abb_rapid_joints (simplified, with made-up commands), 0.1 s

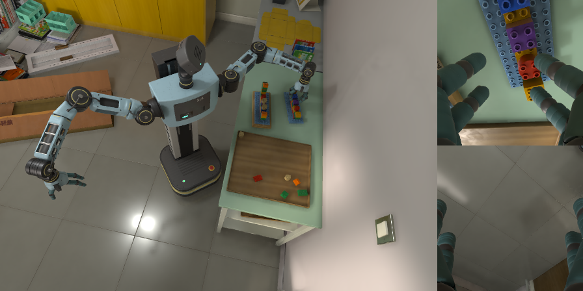R joints 32 131 -57 84 -54 79 50, 215 -670 229, 0 0 -100, 0 100 0, 112, tips 19 -66 131, 19 66 131, -19 66 131, -19 -66 131. L joints 89 122 -92 85 -83 87 10, 197 670 120, 8 -7 -99, 69 73 0, 43, tips 19 29 131, 19 -30 131, -19 -29 131, -19 29 131. Torso joints 641. Base. Camera 844 -306 1358, -40 27 -88, 47 88 5
T_ROB_R: MoveAbsJ [31.7,130.6,-57.5,83.6,-53.8,78.6,50.0], v10, fine, tool0;
T_ROB_R: g_MoveTo 111.7;
T_ROB_R: Set_thumb [18.6,-65.8,131.2];
T_ROB_R: Set_index [18.6,65.7,131.2];
T_ROB_R: Set_middle [-18.6,65.7,131.2];
T_ROB_R: Set_ring [-18.6,-65.7,131.2];
T_ROB_L: MoveAbsJ [89.3,121.5,-91.5,85.4,-83.3,86.7,10.1], v10, fine, tool0;
T_ROB_L: g_MoveTo 42.8;
T_ROB_L: Set_thumb [18.7,29.4,130.8];
T_ROB_L: Set_index [18.6,-29.6,131.5];
T_ROB_L: Set_middle [-18.6,-29.4,131.2];
T_ROB_L: Set_ring [-18.6,28.7,130.8];
Set_torso [640.8];
Set_base [0.0,0.0,0.0];

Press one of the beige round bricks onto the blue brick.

T_ROB_R: MoveAbsJ [31.7,130.6,-57.4,83.5,-53.7,78.7,50.0], v10, fine, tool0;
T_ROB_L: MoveAbsJ [89.3,115.9,-92.6,91.3,-82.9,85.9,8.5], v300, fine, tool0;
T_ROB_L: g_MoveTo 42.3;
T_ROB_L: Set_thumb [18.7,28.8,131.1];
T_ROB_L: Set_index [18.6,-29.5,131.6];
T_ROB_L: Set_middle [-18.6,-29.8,131.1];
T_ROB_L: Set_ring [-18.6,28.6,130.7];
Set_base [-0.2,0.1,0.0];
